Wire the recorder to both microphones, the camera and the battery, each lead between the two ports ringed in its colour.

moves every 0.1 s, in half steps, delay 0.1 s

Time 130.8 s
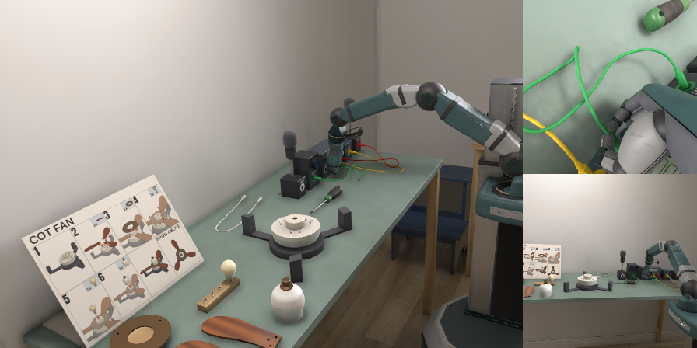C522 R564683703512576564456562435000t519538604i520553607m506544569e636601639

R489498506
R486498508m500500497
hold
Rt501518489m500500497
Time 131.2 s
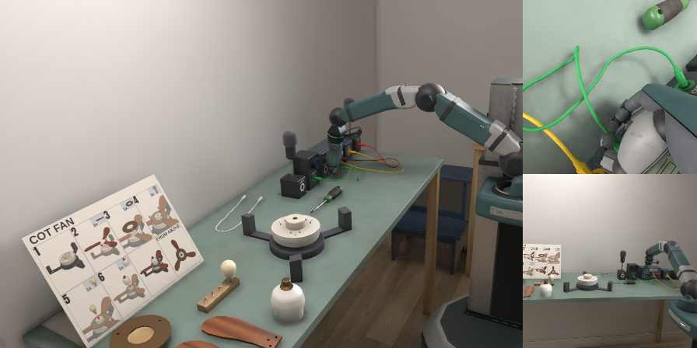C522 R563683703513576564456562435000t520538604i520553607m506544566e635602640

hold
hold
R485498506m500502499
R480496507
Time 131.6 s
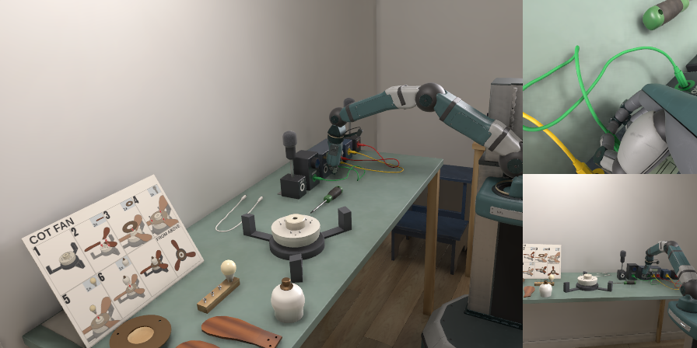C522 R563683703512576564456562435000t520538604i520553607m506544563e635602640

R482496509
R483496510
R484494512
hold
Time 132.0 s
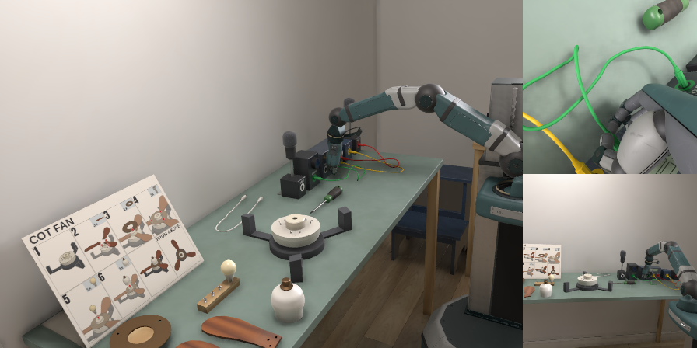C522 R563683703512576564457562435000t520538604i520553607m506545563e634603640

R482492509
R480492507501500502500
R482494509
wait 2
R489496506
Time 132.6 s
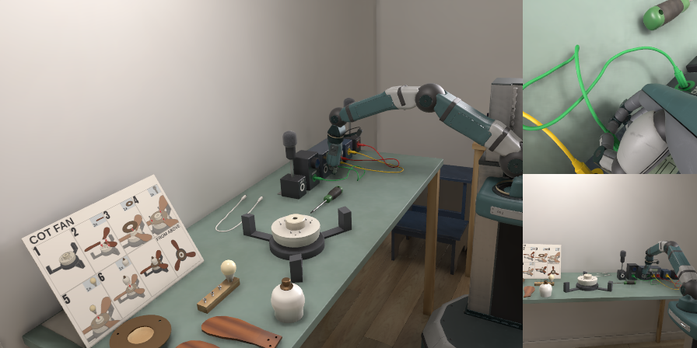C522 R563683703512576564457562435000t520538604i520553607m506545563e635602640

R497498502
R500498500
R502498499
R502498499
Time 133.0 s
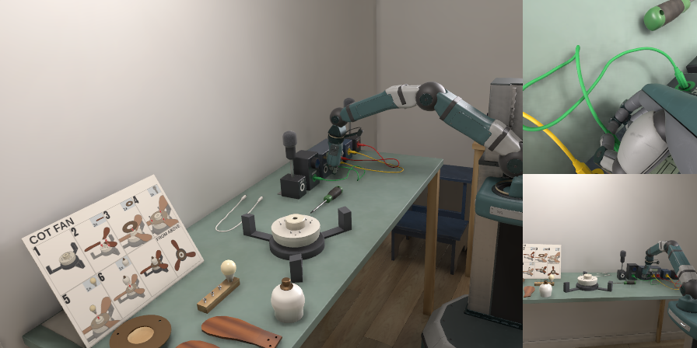C522 R563683703511576565457562435000t519538605i520553607m506545563e635601639

hold
Rt501517490i503483488
Rt501513493i503486491m500500499
Rt500509496i501490494m500500498
Rt500508497i501491495m500500499
